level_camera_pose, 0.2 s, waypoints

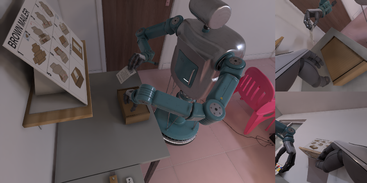R 19 608 737, -44 34 -83, -37 -91 -18, 0, tips 15 40 124, 21 51 125, 4 53 125. L 19 682 523, -13 99 -6, 43 0 -90, 40, tips 15 -19 124, 21 -74 125, 4 -75 125. Base. Camera 822, 6 73 68, 100 -9 0
R505652434456534417463409482000t500500500i500500500m500500500 L505671381487599494543500410040t500500500i500500500m500500500 B500500500

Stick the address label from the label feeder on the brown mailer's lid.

Rt501507498i499494498m500498499 L505671381487599494543500410041t500501500i500501500 B509451538
